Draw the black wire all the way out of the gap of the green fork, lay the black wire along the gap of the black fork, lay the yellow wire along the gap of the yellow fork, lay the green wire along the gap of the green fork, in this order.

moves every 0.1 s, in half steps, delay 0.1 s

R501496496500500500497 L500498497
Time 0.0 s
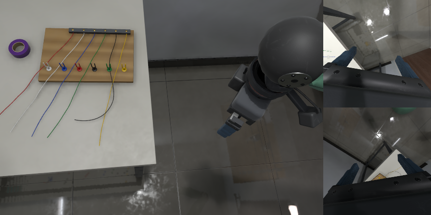C569 R545623295500600500445500416110e668569262 L422643211500600500445500416110e388604090

R490504502500504500500
R473516511500512500492
R453528518500518500500e449516551
R442534522500524500500e441550573
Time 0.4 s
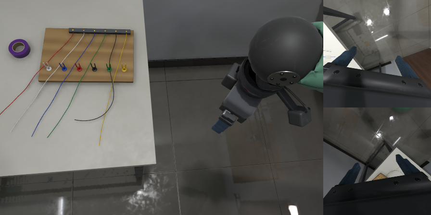C569 R541625296500600500441500420100e665569264 L422643211500600500445500416110e388604090

R438538524500526500494e437556575
R436540527502526501500e429508550 L503496497
R436540527502526501500e422462528
R430538525502528501494e409430515
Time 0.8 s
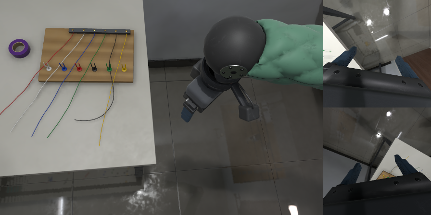C569 R528634303500600500427500432094e654576276 L422643212500600499445500416110e388604091

R426542526502530501500e395432516
R419546531502532501493e385444521 L500498497
R418552536502534501500e384462526
R417552537502534501494e380470525
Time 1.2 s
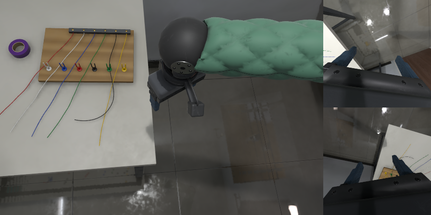C569 R512644309501600500414501450081e635563279 L422643211500600500445500416110e388604090

R418550536500534503500e376476524
R415548533500534503494
R416546531503534503500
R416550534502534501494
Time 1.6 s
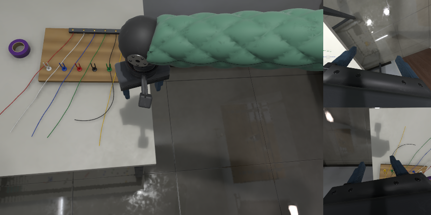C569 R495655318501600499404500473069e613557284 L422643211500600500445500416110e388604091

R416548534502534501500
R425544531502530501496
R441532524502522501500
R462520515502516501500
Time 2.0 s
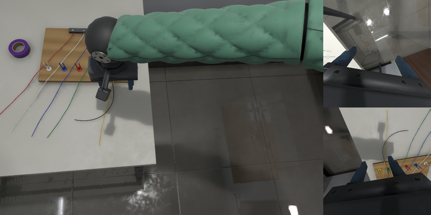C569 R478666325501600499400501495059e590557287 L422643211500600500445500416110e388604091

R483504504
hold
hold
R500496497502500501500
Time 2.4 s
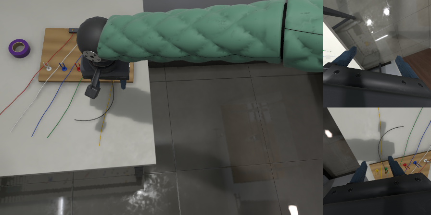C569 R475668326500600500400500500059e584558287 L422642211500600500445500416110e388604090

hold
hold
hold
hold
R504492495
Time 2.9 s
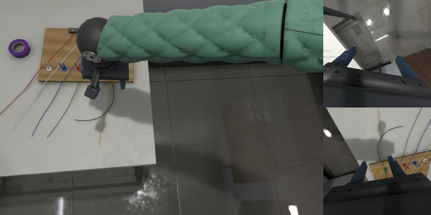C569 R474668327500600500400500500059e584558287 L422643211500600500445500416110e388604090

R504490495
R504492495
hold
hold
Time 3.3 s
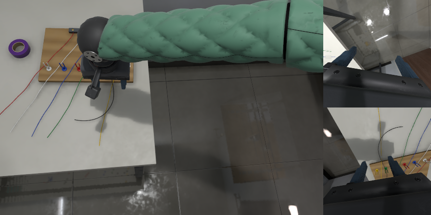C569 R475667326500600500400500500059e584558287 L422643211500600500445500416110e388604091

R500516500500502500460
R500540503500506500460
R500562503500510500460
R499570504500510500477
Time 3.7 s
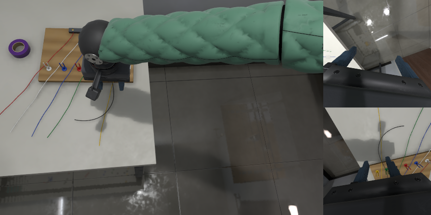C569 R475672327500600500400500502036e583559288 L422643211500600500445500416110e388604091

R500576503500510500500e449534514
R502574504502512501500
R502562501
R503550500500504500500
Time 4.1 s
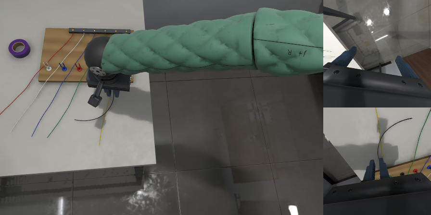C569 R475688328500600500400500510013e577564290 L422643211500600500445500416110e388604091

R501534498500502500500
R501524498
R500510497
hold
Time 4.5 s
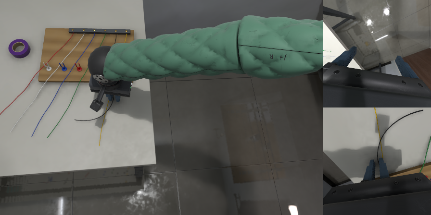C569 R475697328500600500401500512013e574568292 L422643211500600500445500416110e388604091

R501500496500500500487
hold
hold
hold
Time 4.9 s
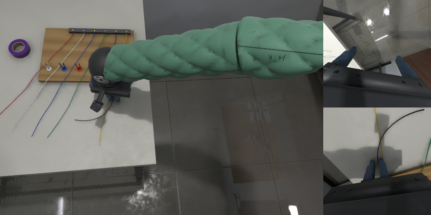C569 R475697328500600500401500512009e573568292 L422643211500600500445500416110e388604091

hold
hold
R493474496500502500500
R483452496500504500500
R467432499500506500500 L501496496
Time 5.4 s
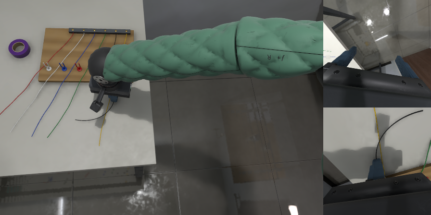C569 R474697328500600500401500513000e573568292 L422643211500600500445500416110e388604090

R462426502e483512504
R473418511500496500500e496516507
R487420518500492500500e500506503
R477434518502504501500e473498495
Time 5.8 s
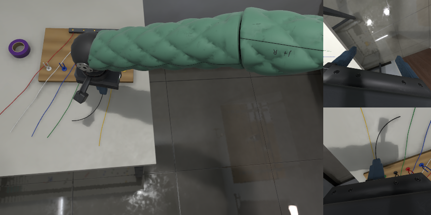C569 R468682330500600500401500514000e574566291 L422643211500600500445500416110e388604090

R459454515500520500500e444504495
R440478512501530498500e428528505
R434494513501534498500e424540507
R439500514500534500500
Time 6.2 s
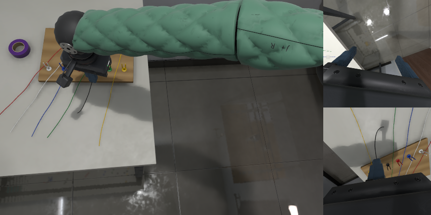C569 R460672333500600500403500524000e569565290 L422642211500600500445500416110e388604090

R450498513502528501500
R472494505502518501500
R493494499
hold
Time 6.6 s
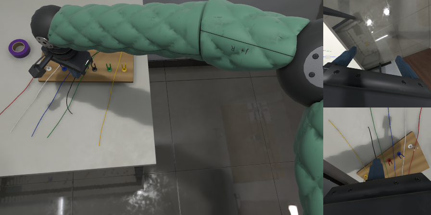C569 R450673337501600500410501543000e559568289 L422643211500600500445500416110e388604091

L501498498
hold
L500498497
R500496497
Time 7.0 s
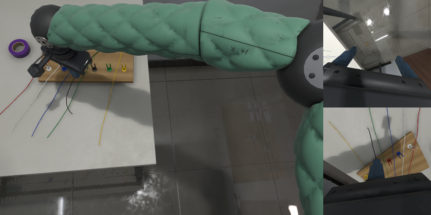C569 R449673337500600500410500543000e558568289 L422643211500600500445500416110e388604091

R500496497
hold
hold
R501510490
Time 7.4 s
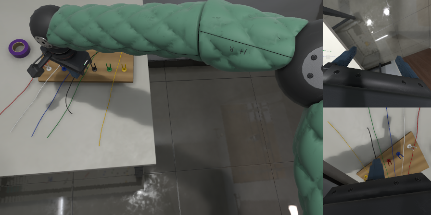C569 R449673337500600500410500543000e558569290 L422642211500600500445500416110e388604090

R500522484
R499530483
R497530487
R496530489
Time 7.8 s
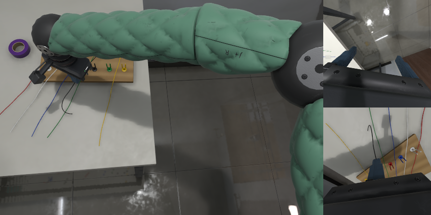C569 R449679334500600500410500543000e557570290 L422643211500600500445500416110e388604090

R498530490502498501500
R503532490502496501500
R508536491500490500500
R515534492500480500500
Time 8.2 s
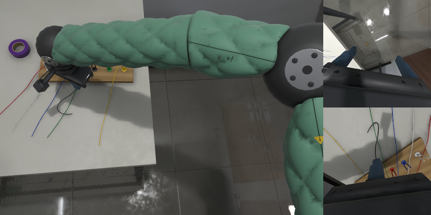C569 R449686333500600500409500542000e556572291 L422643211500600500445500416110e388604090

R523534491500472500500
R526530491500468500500
R525524492500468500500
R517512496500480500500
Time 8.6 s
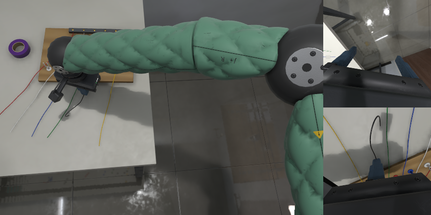C569 R453694331500600500403500522000e558576293 L422642211500600500445500416110e388604090

R505502497
R501496496500498500500
hold
hold
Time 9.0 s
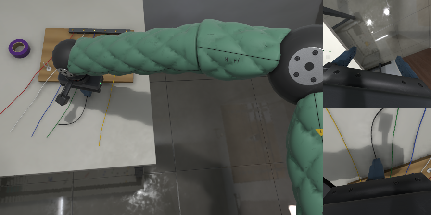C569 R454695331500600500401500516000e560578294 L422643211500600500445500416110e388604090

hold
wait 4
R501496496500500500514
hold
hold
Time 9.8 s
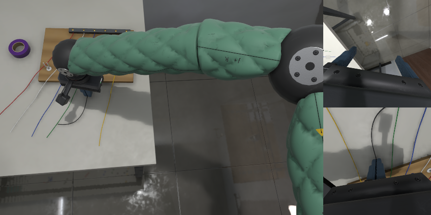C569 R454695331500600500401500516012e561578294 L422643211500600500445500416110e388604090

hold
R501482498502502501505
R501458498
R514440502500502500533
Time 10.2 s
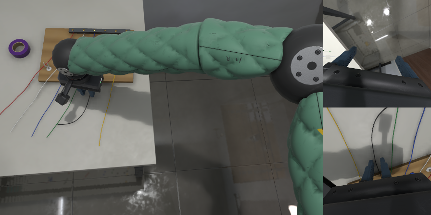C569 R454693331500600500401499517019e561577294 L422643211500600500445500416110e388604090

R536438510500506500500
R559448520500508500500
R570460525500508500500
R569472524501508498500 L501498498
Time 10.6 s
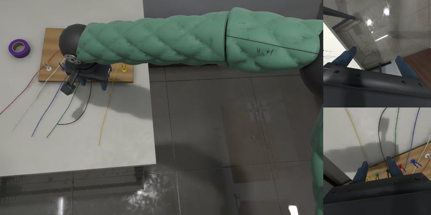C569 R463682334499600500402499521052e570572294 L422642211500600500445500416110e388604090

R554480519501506498500
R534486510
R516492503500502500500
hold
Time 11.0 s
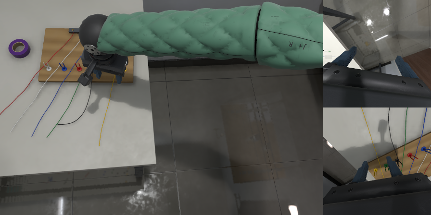C569 R472679338500600501403500524052e581571294 L422643211500600500445500416110e388604090

hold
hold
R503512497500498500462
R501530498500496500500
R503550500498494499500
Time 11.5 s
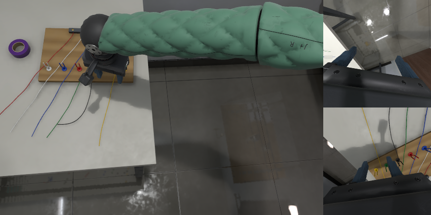C569 R473680338499600500403499524046e581572294 L422643211500600500445500416110e388604091

R503558500498494499500
R501552498500496500500
R500538497
R501526496
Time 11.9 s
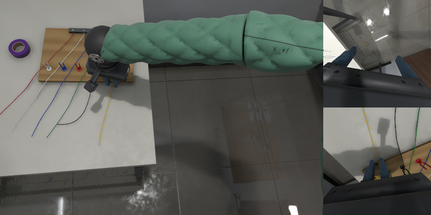C569 R473692339500600499402500521014e578577296 L422643211500600500445500416110e388604090

R503516497
R503506497
hold
hold
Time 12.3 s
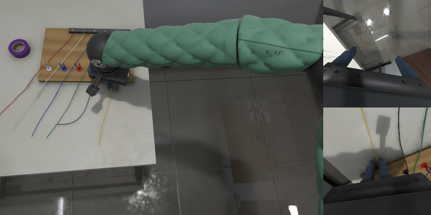C569 R473697338500600500402500520014e577579297 L422643211500600500445500416110e388604090

R500496497501500498486
hold
hold
hold
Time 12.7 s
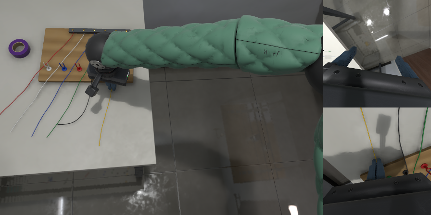C569 R473697338501600500402501520000e576578297 L422643211500600500445500416110e388604090

hold
hold
R503472500
R503448503
R502424507
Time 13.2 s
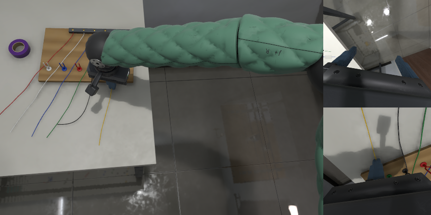C569 R473694339501600500402501520000e577578297 L422643211500600500445500416110e388604090

R505418512500496500500e498482493
R518428513500490500500
R532446509500482500500
R540472502500476500500
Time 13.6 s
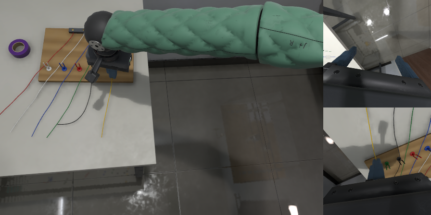C569 R475680341500600500401500516000e582573295 L422643211500600500445500416110e388604090

R542488496500474500500
R528498495500482500500
hold
hold
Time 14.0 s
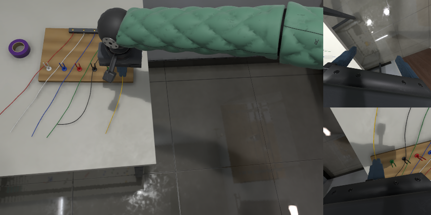C569 R482678341500600500400500501000e591574295 L423642211500600500445500416110e388604090

hold
R501506490
R500518484
R500526484
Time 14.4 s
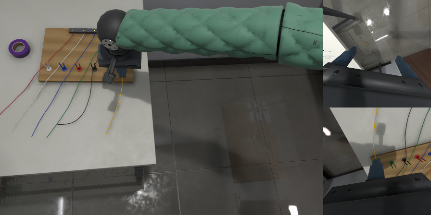C569 R482680340500600500400500501000e591574295 L422643211500600500445500416110e388604090

R500528487
R502528488
R501530490
R502532494
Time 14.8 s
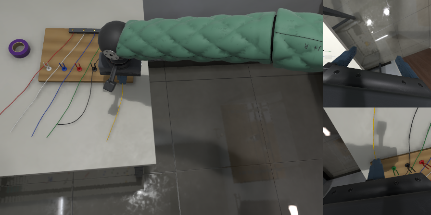C569 R482686338500600500400500501000e590575296 L422643211500600500445500416110e388604090

R503534497500498500500
R503536500
R503532500500498500500
R501518498
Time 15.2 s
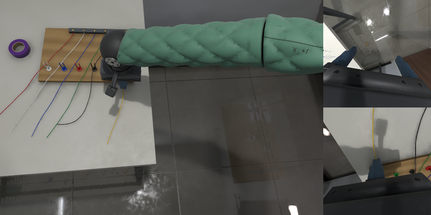C569 R482694338500600500400500500000e587578297 L422643211500600500445500416110e388604090

R501504498503498500500
hold
R501492496500500500500
R501494496
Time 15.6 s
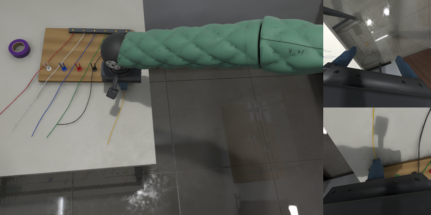C569 R482696338501600501400501499000e587579298 L422643211500600500445500416110e388604090

R501496498
hold
hold
hold
R501496496502500501514
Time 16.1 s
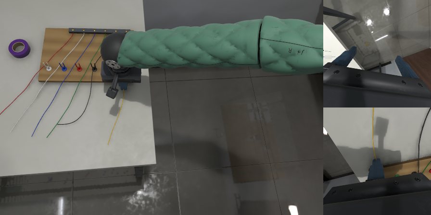C569 R482696338501600500400501499000e587580298 L422643211500600500445500416110e388604090

hold
R501496498500500500500
hold
R500478497500502500511
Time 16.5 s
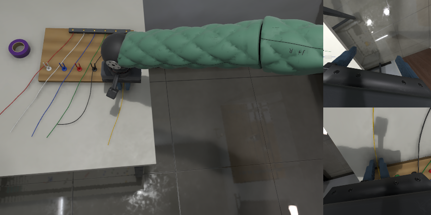C569 R482696338500600500400500499014e587580298 L422643211500600500445500416110e388604090

R500448497500504500500
R481432497500510500527
R450440494501518498500
R420454493501524498500
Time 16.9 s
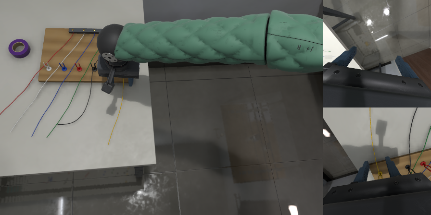C569 R479687338500600500400500504052e588576297 L423642211500600500445500416110e388604090

R406470491500526500500
R400480495500526500500 L498498499
R401482493500524500500
R411482491502522501500
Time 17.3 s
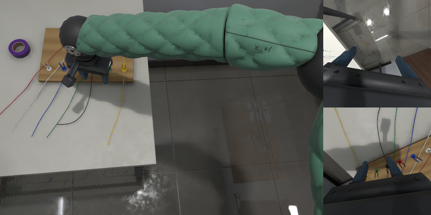C569 R459682338501600500403501523052e569573294 L422643211500600500445500416110e388604091

R427482491502518501500 L504496495
R454486495502512501500
hold
hold
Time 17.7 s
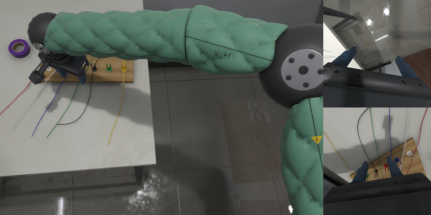C569 R446679337501600500406501534052e555573291 L422643211500600500445500416110e388604091

hold
R501512498500500500462
R498532499
R498552499500502500500
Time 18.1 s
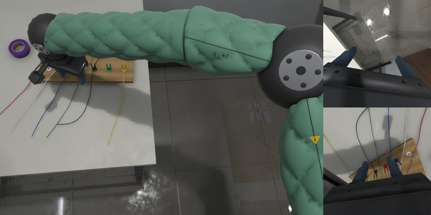C569 R445681337501600500406501534052e554574291 L422642211500600500445500416110e388604090

R498560499
R500550497502502501500
R501538496
R501524496
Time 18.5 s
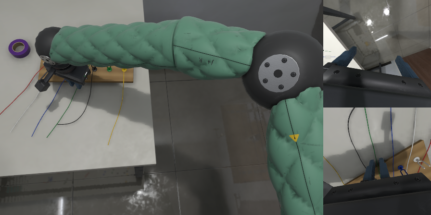C569 R445693337500600500406500535014e551579292 L422643211500600500445500416110e388604091

R503518497
R501508498
hold
hold
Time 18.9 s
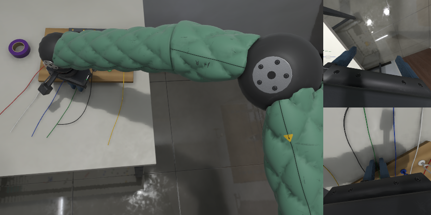C569 R445697337500600500406500535014e550581293 L422643211500600500445500416110e388604090

R500494497499500502486
hold
R503496497
hold
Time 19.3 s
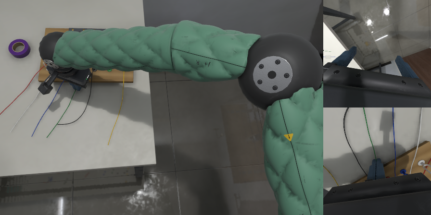C569 R445697337500600500406500535000e550582293 L422643211500600500445500416110e388604090

hold
hold
R501472498
R502448501
R503426505
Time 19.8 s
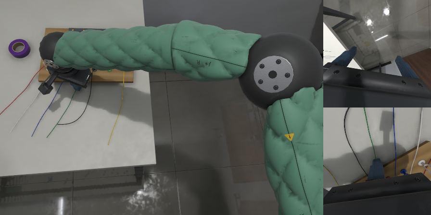C569 R445696337500600500406500535000e551581293 L422643211500600500445500416110e388604090

R508420509e495482491
R515420513500496500500
R528434510501490498500
R544460500501478498500
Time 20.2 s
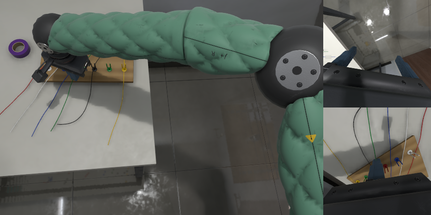C569 R447681339499600500406500534000e555574291 L422643211500600500445500416110e388604090

R555484491500468500500
R560498488500464500500
R559498489500464500500
R560498490500464500500
